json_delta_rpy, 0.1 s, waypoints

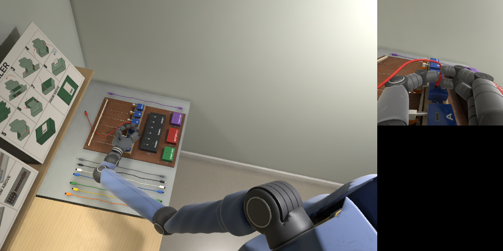R 235 -1052 82, -69 -72 -10, -72 66 18, 1, tips 0 -13 160, 15 10 161, -15 10 161. Base. Camera 505 -137 1557, -32 -45 -83, -90 42 12

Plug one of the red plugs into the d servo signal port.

{"arm": {"position": {"x": 1.8, "y": -0.8, "z": 0.1}, "rotation": {"roll": 0.5, "pitch": -0.2, "yaw": -0.1}, "thumb": {"thumb_x": 0.0, "thumb_y": 7.5, "thumb_z": -4.5}, "index": {"index_x": 0.0, "index_y": -6.6, "index_z": -3.5}, "middle": {"middle_x": 0.0, "middle_y": -7.0, "middle_z": -3.7}}, "base": {"forward": 0.0, "left": 0.1, "turn_left": 0.0}}
